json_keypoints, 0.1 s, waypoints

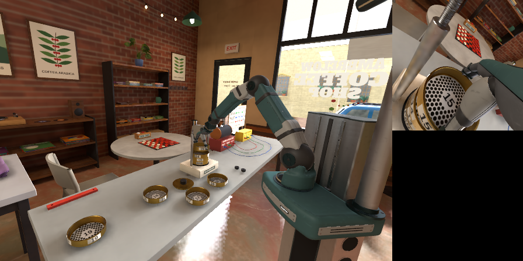R 345 -561 176, 0 0 -100, 43 -91 0, 96, tips 17 -24 117, 22 112 120, 5 110 124. Base. Camera 527 577 550, -12 -97 -22, -99 12 4
{"arm": {"points": [344.4, -561.1, 296.0, 320.2, -508.2, 176.1, 369.5, -613.2, 175.9], "thumb": [16.7, -23.8, 117.0], "index": [22.4, 111.6, 119.8], "middle": [5.0, 110.3, 124.2]}, "base": [0.0, 0.0, 0.000]}

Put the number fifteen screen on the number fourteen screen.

{"arm": {"points": [344.1, -564.9, 288.0, 319.8, -512.1, 168.0, 369.0, -617.2, 167.9], "thumb": [13.5, -10.8, 121.0], "index": [20.7, 86.8, 124.9], "middle": [6.0, 90.2, 126.2]}, "base": [-0.4, 0.0, 0.000]}
